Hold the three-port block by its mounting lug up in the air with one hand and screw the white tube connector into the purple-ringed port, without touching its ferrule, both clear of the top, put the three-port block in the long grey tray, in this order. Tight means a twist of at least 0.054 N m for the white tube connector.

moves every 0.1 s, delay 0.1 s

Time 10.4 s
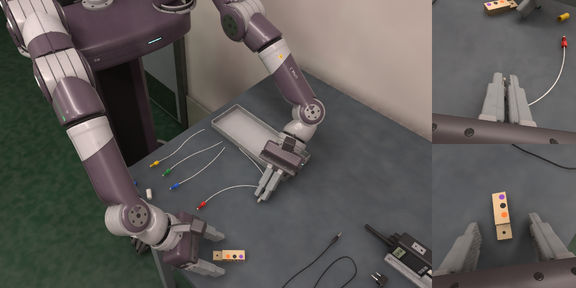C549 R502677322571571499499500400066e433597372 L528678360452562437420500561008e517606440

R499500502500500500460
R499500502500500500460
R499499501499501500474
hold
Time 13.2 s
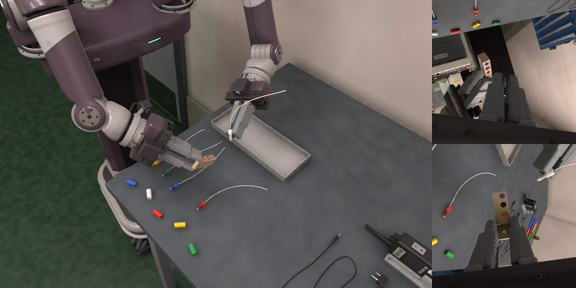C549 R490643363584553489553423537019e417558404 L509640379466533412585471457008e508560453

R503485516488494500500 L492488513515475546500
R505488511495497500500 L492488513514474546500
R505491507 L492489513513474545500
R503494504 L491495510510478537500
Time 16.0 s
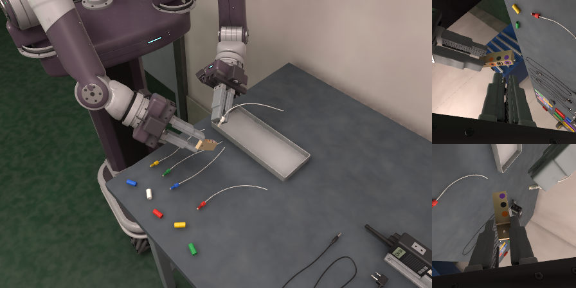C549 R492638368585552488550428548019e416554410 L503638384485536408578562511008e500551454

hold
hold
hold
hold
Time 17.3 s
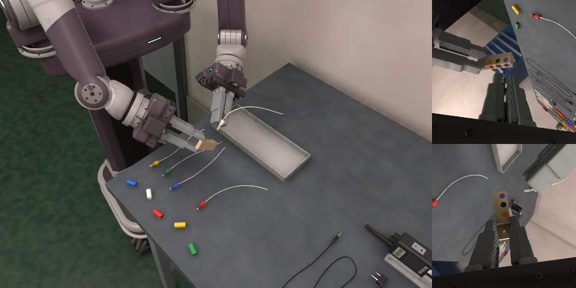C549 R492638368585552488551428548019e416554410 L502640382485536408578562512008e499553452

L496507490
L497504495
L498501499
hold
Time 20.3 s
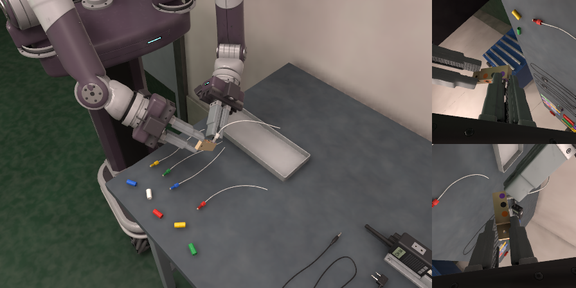C549 R492638367584552488551429548019e416554410 L500644378478531408581558501008e502560447

L500501500488518487500
L500500500487520486500
L501500500486520485500
L501500500486520485500
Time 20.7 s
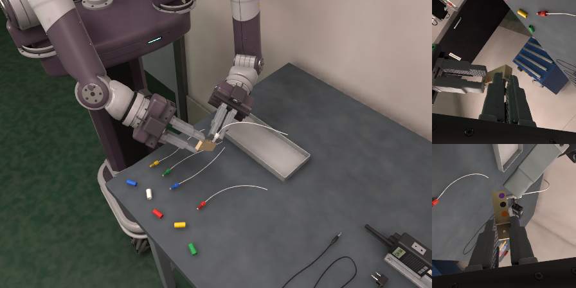C549 R492638367585552488551428548019e416555410 L500644378460521411586543472008e508566447

L500501500487520485500
L500501500487520485500
L500501500486520485500
L500500499486520485500
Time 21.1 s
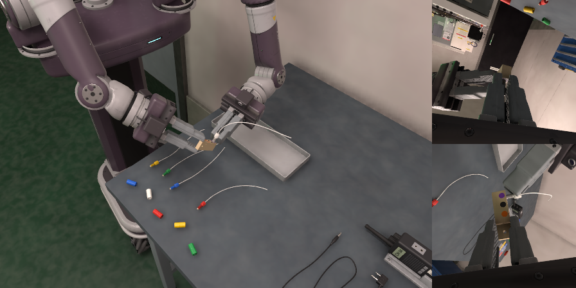C549 R492638368585552488551428548019e416555410 L501645377436514424577513437008e516576445

L500500499486520485500
L500500499486519485500
L500500499486519485500
L500500499486519485500
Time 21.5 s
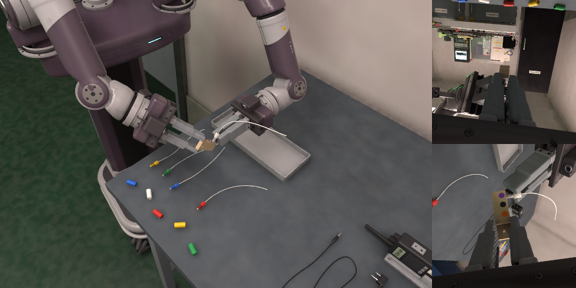C549 R492638368585552488551428548019e416555410 L501645377421514440558487420008e518581443

L500500499487519486500
L500500499489517488500
L499500499491513490500
L499500500493508493500
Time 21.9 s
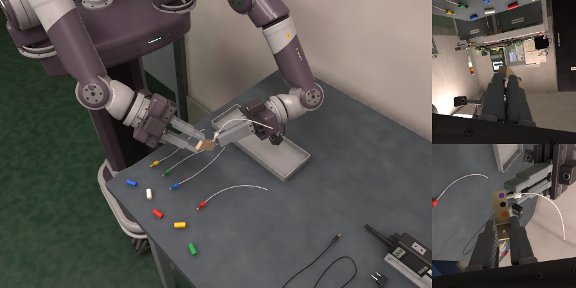C549 R492638368584552488551428548019e416555410 L501645376410521461529462412008e519588438

L500499501496504496500
L500498501
L500498501
L501498502
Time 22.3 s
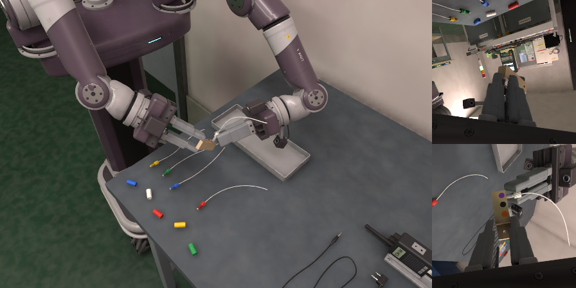C549 R492638368585552488551428548019e416554410 L501644376409522464525458413008e519588438

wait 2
L500499501
hold
L500499501500500500514
hold
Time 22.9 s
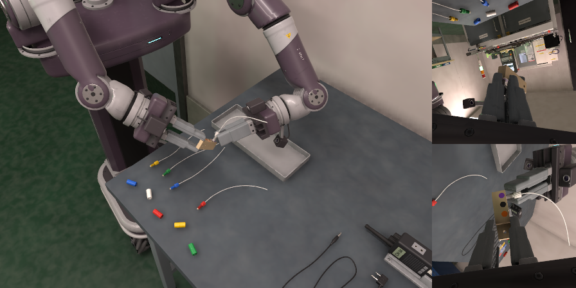C549 R492638368585552489550428548019e416554410 L502644377410522464525458413008e519588438

hold
hold
L499499501501498500500
L498498501508489502500
L498498502516479504500
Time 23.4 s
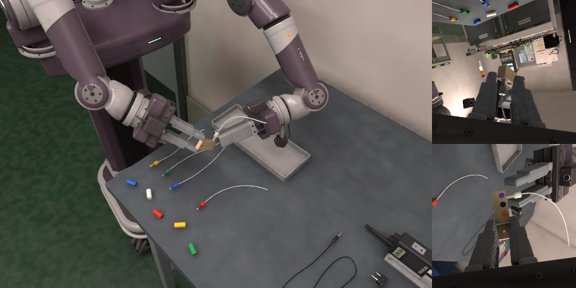C549 R492638368585552488550428548019e416554410 L502644377410523462527460413022e519585439

L498497502525470506500
L498497502533464507500
L498497502539462509500
L498497502541465511500
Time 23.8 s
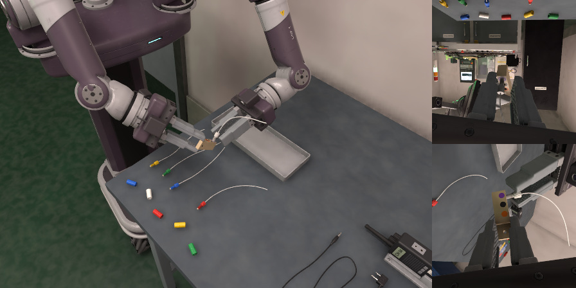C549 R492638368585552489550428548019e416554410 L501643377432536437567498426022e512565446

L499497501542468514500
L500497501543470516500
L500497500543471520500
L499497500540471523500
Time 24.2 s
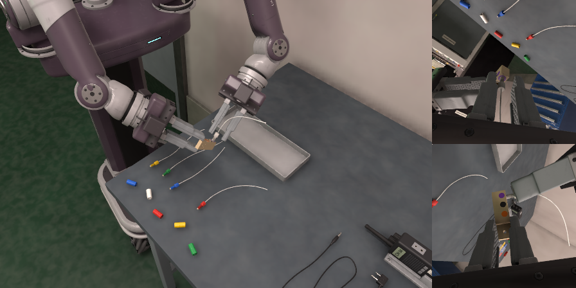C549 R492638368585552488550428548019e416555410 L501643378450561439586541470022e505553447

L499498500536467527500
L500499500531463528500
L499499501529461528500
L499499501527461527500
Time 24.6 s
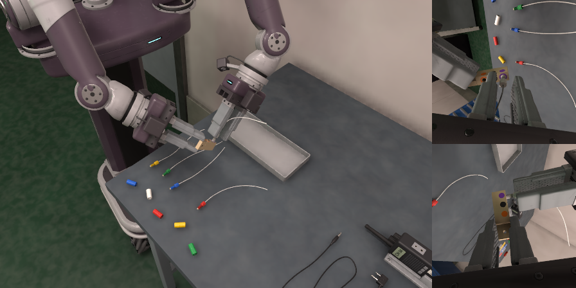C549 R492638368585552488550428548019e416554410 L501642377450572451556569545022e504549444

L499499501523466524500
L499499501518473519500
L500499501510485511500
L500499500503494504500
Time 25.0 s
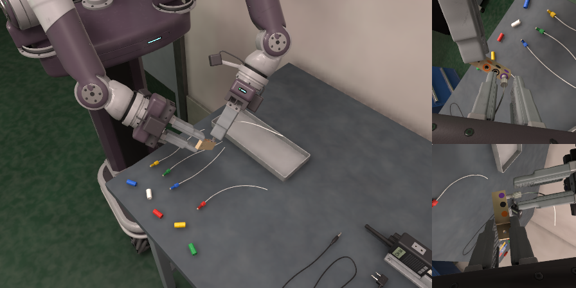C549 R492638368585552488550428548019e416554410 L501642377450572452511561579022e504548443

L499500501500499500500
L499499501
hold
hold
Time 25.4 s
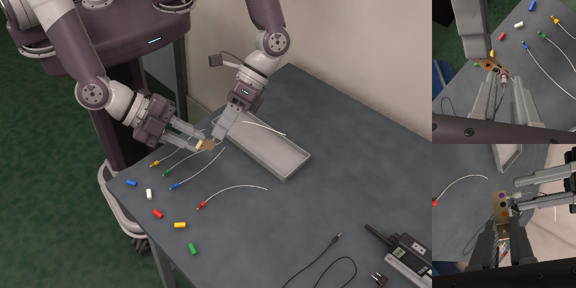C549 R492638368585552488550428548019e416554410 L501642377450572451505558581022e504548443

L498499501
L497499502
hold
hold
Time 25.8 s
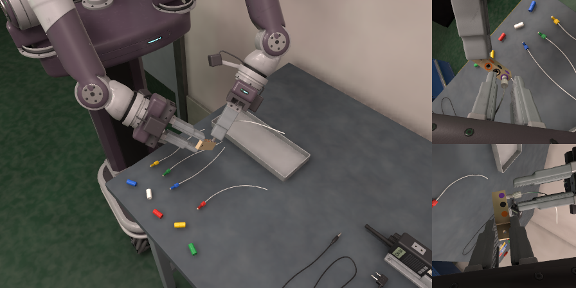C549 R492638368585552488550428548019e416554410 L501642378450572451505558581022e504548444

hold
L499499500500500500478
hold
hold
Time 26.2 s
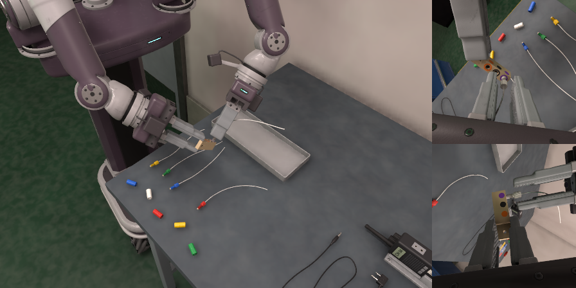C549 R492638368585552488551428548019e416554410 L500642377450572451505558581008e504548443

hold
L500499501498503498500
L500499501488518488500
L499499501477534477500
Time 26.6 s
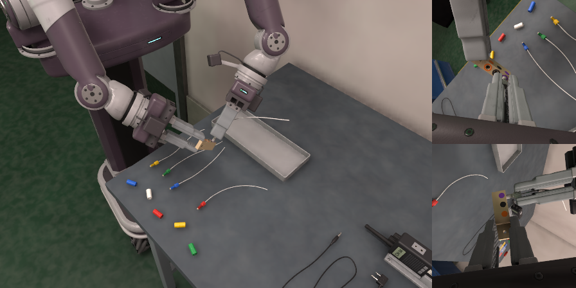C549 R492638368585552488550428548019e416554410 L500642377450572451507559580008e504548443

L499499501471542471500
L499499501470543470500
L499499501470544469500
L499499501470544469500
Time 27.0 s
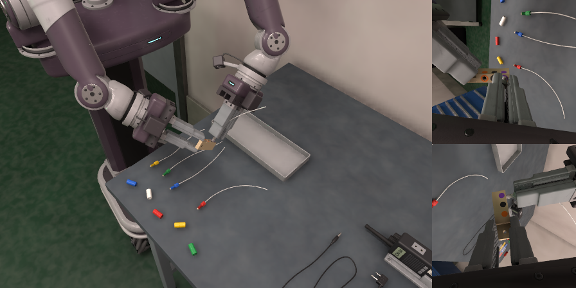C549 R492638368585552488550428547019e416554410 L500642377450571451564569534008e504549444

L499499501470544469500
L500499501470544469500
L500499500471544470500
L499499500470544470500
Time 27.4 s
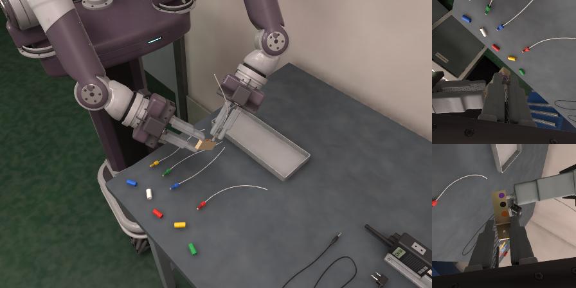C549 R492638368585551489550428547019e416555410 L501642378450571451583525451008e503550445

L499499501470543469500
L499499501470543469500
L499499501470543469500
L499499501470544470500
